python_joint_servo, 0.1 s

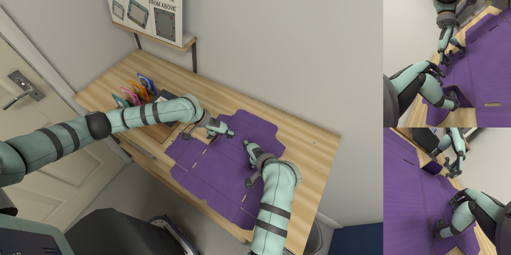R joints 44 15 -16 68 73 -71 -19, 596 -70 12, 12 17 -98, 57 80 20, 27, tips 14 12 90, 13 67 91, 5 37 62. L joints 51 27 -40 78 76 -62 4, 574 39 43, 9 -12 -99, -60 79 -15, 26, tips 15 -13 90, 13 -68 91, 5 -36 63. Torso joints 290. Base. Camera 282 -133 646, 36 40 -84, 68 -73 -6
right.servo_j([0.763, 0.254, -0.274, 1.182, 1.268, -1.235, -0.324])
right.gripper.move(0.027)
right.move_thumb(0.014, 0.012, 0.090)
right.move_index(0.013, 0.067, 0.091)
right.move_middle(0.005, 0.037, 0.062)
left.servo_j([0.894, 0.479, -0.699, 1.365, 1.321, -1.090, 0.074])
left.gripper.move(0.026)
left.move_thumb(0.015, -0.013, 0.090)
left.move_index(0.013, -0.068, 0.091)
left.move_middle(0.005, -0.036, 0.063)
torso.move(0.290)
base.move(0.000, 0.000, 0.000)

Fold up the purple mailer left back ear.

right.servo_j([0.756, 0.252, -0.274, 1.182, 1.267, -1.227, -0.332])
right.gripper.move(0.029)
right.move_thumb(0.017, 0.010, 0.090)
right.move_index(0.013, 0.068, 0.091)
right.move_middle(0.005, 0.036, 0.063)
left.servo_j([0.876, 0.421, -0.712, 1.363, 1.124, -1.047, 0.254])
left.gripper.move(0.029)
left.move_thumb(0.014, -0.010, 0.091)
left.move_index(0.013, -0.067, 0.091)
left.move_middle(0.005, -0.036, 0.062)
